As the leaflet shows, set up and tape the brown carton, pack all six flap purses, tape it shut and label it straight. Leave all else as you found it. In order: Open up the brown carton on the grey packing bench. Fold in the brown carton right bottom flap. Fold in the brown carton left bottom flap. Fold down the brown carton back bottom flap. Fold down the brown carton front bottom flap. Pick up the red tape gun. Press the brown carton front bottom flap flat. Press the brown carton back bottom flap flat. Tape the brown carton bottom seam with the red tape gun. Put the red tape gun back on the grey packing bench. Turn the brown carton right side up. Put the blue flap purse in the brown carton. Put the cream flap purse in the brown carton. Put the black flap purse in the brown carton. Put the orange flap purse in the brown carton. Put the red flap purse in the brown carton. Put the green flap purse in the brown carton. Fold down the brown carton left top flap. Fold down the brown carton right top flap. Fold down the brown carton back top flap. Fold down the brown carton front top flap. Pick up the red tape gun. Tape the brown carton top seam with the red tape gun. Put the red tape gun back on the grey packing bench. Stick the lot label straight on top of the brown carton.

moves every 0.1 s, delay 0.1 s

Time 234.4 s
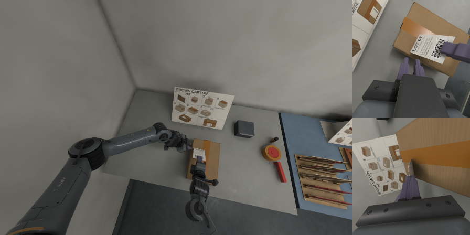C563 R535702285518566573484575436000e557644168 L524705303550587504508500400018e425617274 E500563

R498524491496500501500 L528518490
R499526494496500501500 L522522490
R499518497 L512520492
R499507499 L504515497
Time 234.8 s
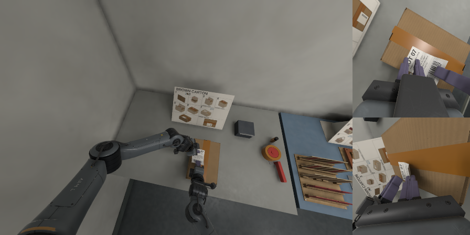C563 R535713281517570569483571432000e556644168 L537713299550587503508499400018e438622272 E500563

L500511500
R499500500499500500514 L500508500
L500507500
hold
